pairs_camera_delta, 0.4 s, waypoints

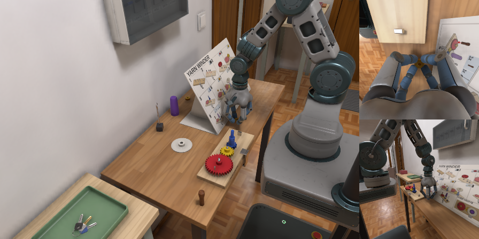R 250 -4 1149, 7 80 60, -26 -56 79, 19, tips 0 -18 158, 19 0 157, 0 20 158, -20 0 157. Base. Camera 1500, -7 -80 -60

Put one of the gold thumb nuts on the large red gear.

position x=-55 y=-3 z=-70 rotation rx=-2.0 ry=-10.1 rz=-9.0 grip=-15 thumb thumb_x=+0 thumb_y=+9 thumb_z=-4 index index_x=-12 index_y=+0 index_z=-6 middle middle_x=+0 middle_y=-14 middle_z=-6 ring ring_x=+10 ring_y=+0 ring_z=-5 | base forward=+0 left=+0 turn_left=+0.0
